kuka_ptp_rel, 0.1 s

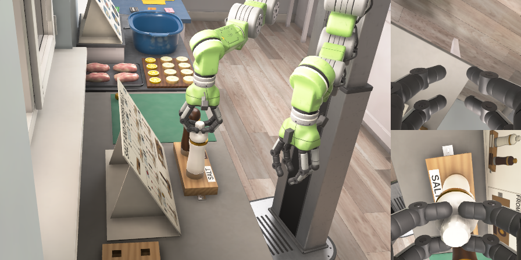R joints -44 33 45 21 138 122 -160, 495 198 188, 0 0 -100, 95 -31 0, 5, tips 19 -10 130, 18 10 130, -18 12 130, -18 -11 131. L joints 45 -10 78 50 108 161 -11, 384 502 229, 0 0 -100, -26 97 0, 21, tips 18 18 147, 18 -18 147, -18 -18 146, -18 18 147. Torso joints 765. Base. Camera 994 1253 887, -36 -78 -51, -92 37 8

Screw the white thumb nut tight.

R: GRIP(0.4)
R: SET_thumb({thumb_x 0.0, thumb_y 1.5, thumb_z 0.0})
R: SET_index({index_x 0.0, index_y -1.9, index_z 0.0})
R: SET_middle({middle_x 0.0, middle_y -1.4, middle_z 0.0})
R: SET_ring({ring_x 0.0, ring_y 1.4, ring_z 0.1})
L: GRIP(21.2)
